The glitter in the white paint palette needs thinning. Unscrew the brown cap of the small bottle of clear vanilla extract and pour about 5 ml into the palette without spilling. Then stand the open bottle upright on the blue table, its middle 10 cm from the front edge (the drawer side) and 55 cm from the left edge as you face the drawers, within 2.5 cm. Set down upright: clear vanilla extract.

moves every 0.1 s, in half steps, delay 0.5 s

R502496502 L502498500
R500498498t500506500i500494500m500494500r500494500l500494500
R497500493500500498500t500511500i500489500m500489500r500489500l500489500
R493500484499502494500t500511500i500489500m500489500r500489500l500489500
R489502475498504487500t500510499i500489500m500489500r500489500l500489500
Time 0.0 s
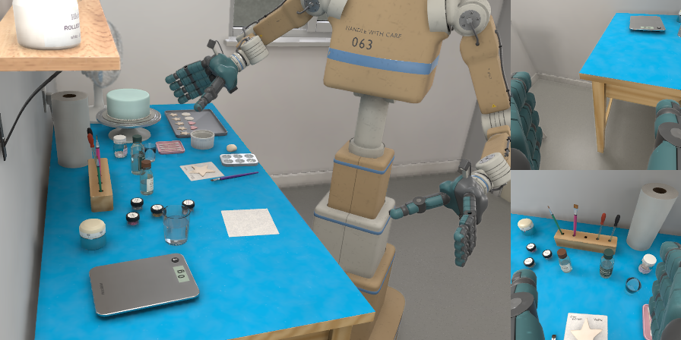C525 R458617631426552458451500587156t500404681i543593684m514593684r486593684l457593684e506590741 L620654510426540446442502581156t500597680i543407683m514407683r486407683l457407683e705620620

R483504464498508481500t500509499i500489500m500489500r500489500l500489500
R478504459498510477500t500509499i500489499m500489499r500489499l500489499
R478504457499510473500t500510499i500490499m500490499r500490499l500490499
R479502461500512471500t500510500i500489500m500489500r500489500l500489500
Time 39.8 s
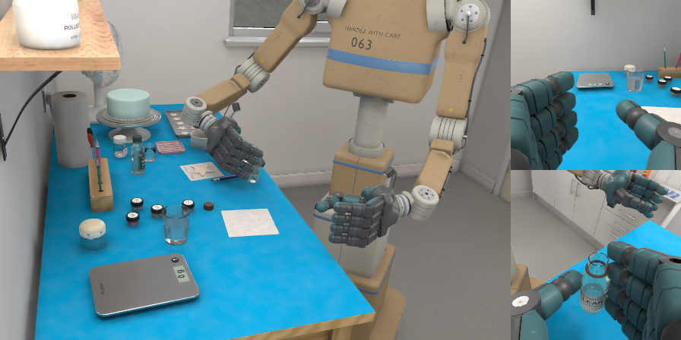C525 R512656594573537442444482419030t500469679i543525683m514525683r486525683l457525683e511615699 L561652517406500465465500594053t500541681i543462683m514462683r486462683l457462683e660626609

R502514500
R502510500
hold
hold
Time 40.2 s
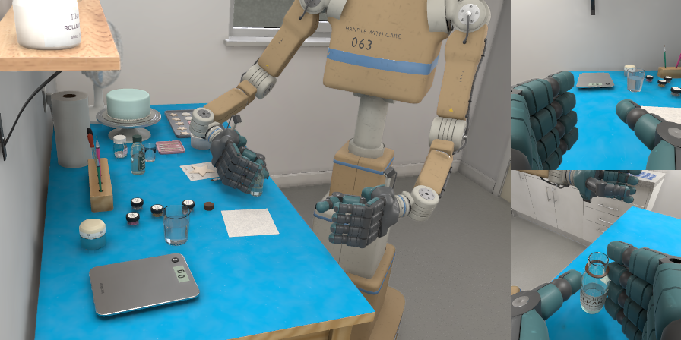C525 R513663587567536435432493427030t500469679i543525683m514525683r486525683l457525683e515618695 L561652517406500465465500594053t500541681i543462683m514462683r486462683l457462683e660626609

hold
Rt500511497i500495499m500495499r500495499l500495499
Rt500501500i500501500m500501500r500501500l500501500
Rt500499500
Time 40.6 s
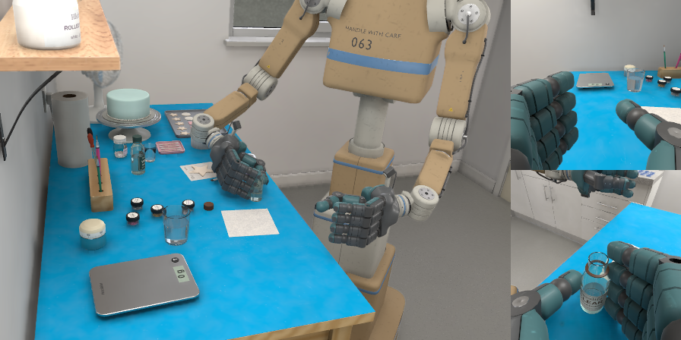C525 R513666587567535435432493427030t500469679i543525683m514525683r486525683l457525683e516619694 L561652517406500465465500594053t500541681i543462683m514462683r486462683l457462683e660626609

Rt500498500i500501500m500501500r500501500l500501500
R504500503t500498500i500502500m500502500r500502500l500502500
Rt500498500i500503500m500503500r500503500l500503500
Rt500490501i500511500m500511500r500512500l500511500
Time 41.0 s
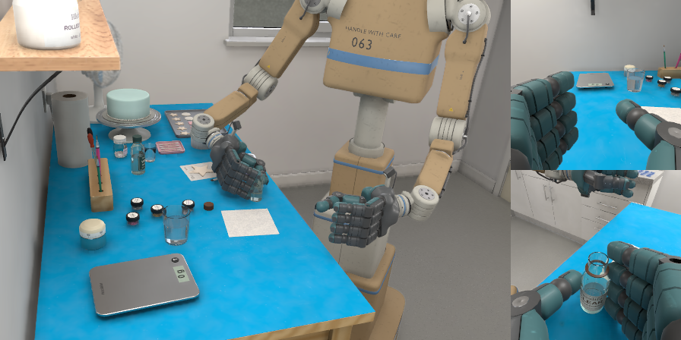C525 R513666587567536435432493427030t500469679i543525683m514525683r486525683l457525683e516619694 L561652517406500465465500594053t500541681i543462683m514462683r486462683l457462683e660626609

Rt500489501i500511500m500511500r500513500l500511500
Rt500492501r500509500
Rt500497501
Rt500499500r500501500
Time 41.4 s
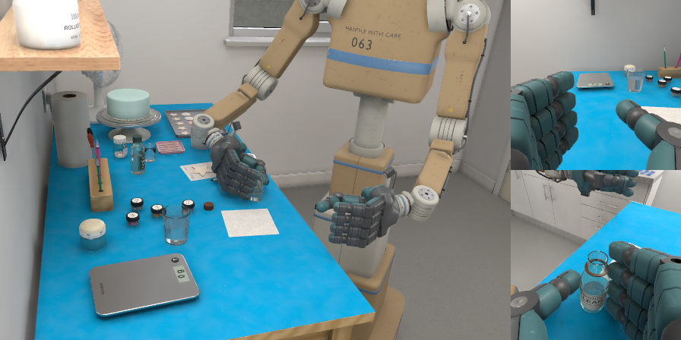C525 R513667587567536435432493427035t500466679i543528684m514528684r486528684l457528684e516619694 L561652517406500465465500594053t500541681i543462683m514462683r486462683l457462683e660626609

hold
R497494505t500495500i500505500m500505500r500505500l500505500
R489488512t500490500i500510500m500510500r500510500l500510500
R479478524t500491500
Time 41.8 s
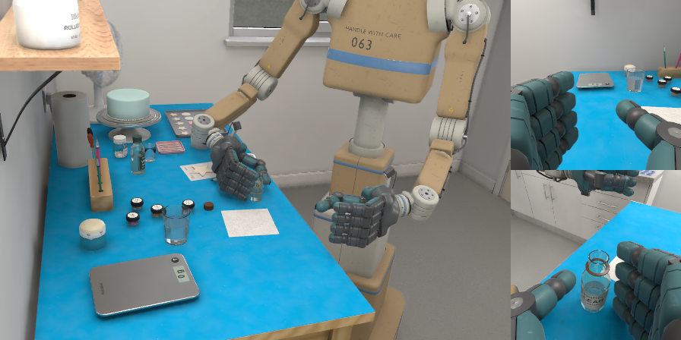C525 R513667587567536435432493427055t500458680i543539684m514539684r486539684l457539684e516619694 L561652517406500465465500594053t500541681i543462683m514462683r486462683l457462683e660626609

R466468538
R460458545
R458448545
R466450536
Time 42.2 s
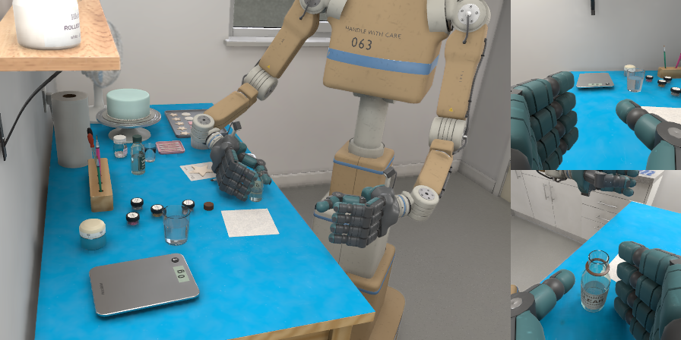C525 R512666588567536435432493427059t500456680i543541684m514541684r486541684l457541684e515618695 L561652517406500465465500594053t500541681i543462683m514462683r486462683l457462683e660626609

R477462524500500500500
R491478513
R499490506
hold
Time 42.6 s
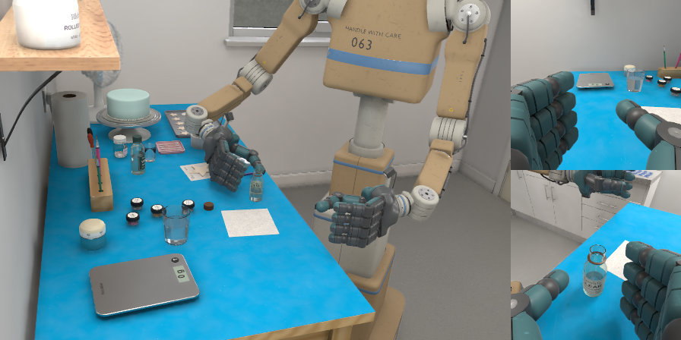C525 R504660596567536435432493427073t500449680i543548684m514548684r486548684l457548684e508612704 L561652517406500466466500594053t500541681i543462683m514462683r486462683l457462683e660626609

R502496500
hold
hold
hold
